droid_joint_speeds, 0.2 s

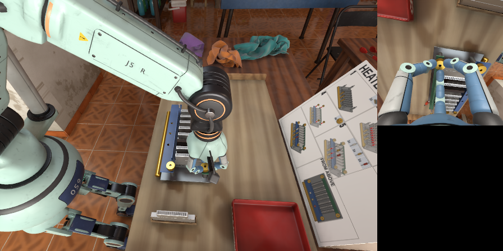R joints 0 23 92 0 54 -159, 505 -5 99, 1 0 -100, -93 37 -1, 17, tips 0 -16 145, 14 8 146, -14 9 145. Torso joints 217. Base. Camera 488 -250 566, -6 63 -77, 100 5 -3

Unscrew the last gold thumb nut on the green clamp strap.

[0.00, 0.00, -0.01, -0.01, 0.02, 2.03, 0.82, 0.000, -0.013, -0.002, 0.010, 0.004, 0.000, -0.009, 0.005, -0.001, 0.000, 0.000, 0.000, 0.00]
